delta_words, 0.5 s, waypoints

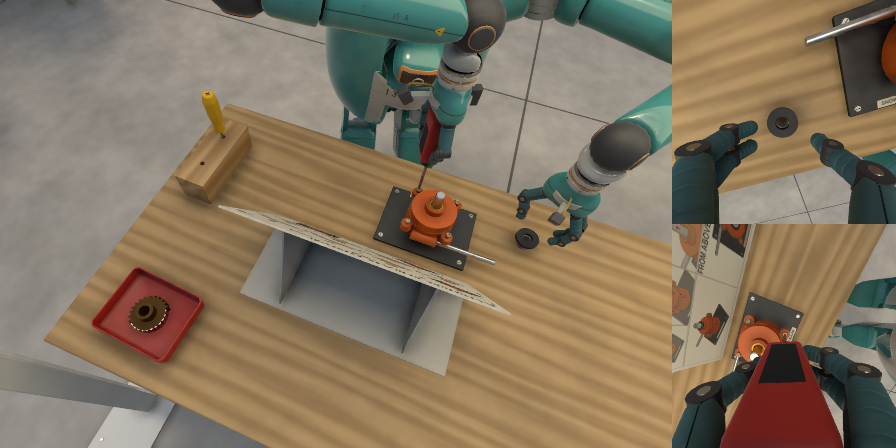R 193 520 465, 2 100 0, -4 0 100, 36, tips 0 -26 145, 12 27 146, -12 26 146. L 430 643 374, 1 100 1, -74 0 68, 57, tips 0 38 146, 12 -36 146, -12 -37 147. Base. Camera 727, 3 87 50, 100 -3 0

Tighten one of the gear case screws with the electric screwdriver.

R right 1 down 16 tipaway 0 close 14t500532485i500476491m500477492 L right 0 tipnear 1 open 1t500500500i500500500m500500500 B500500500
